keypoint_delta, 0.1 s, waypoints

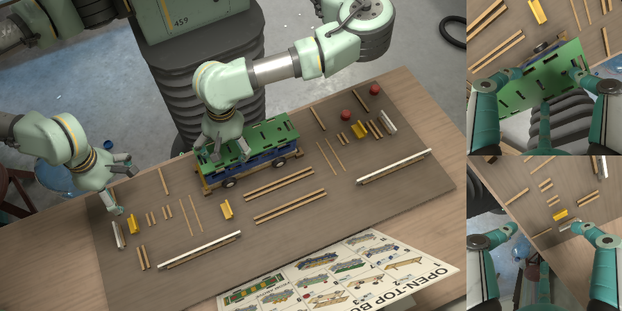R -349 746 297, 0 100 0, -61 0 -79, 96, tips 0 -56 146, 48 28 147, -48 28 146. L -88 763 403, -4 100 -2, -93 -5 -37, 82, tips 0 53 147, 43 -23 147, -40 -22 147. Base. Camera 914, -8 89 44, 100 9 0

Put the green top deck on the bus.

R500500500485500480512500517t500511500i490494500m511493500 L495506500519504508493498496t500501500i496500499m504501500 B500501500
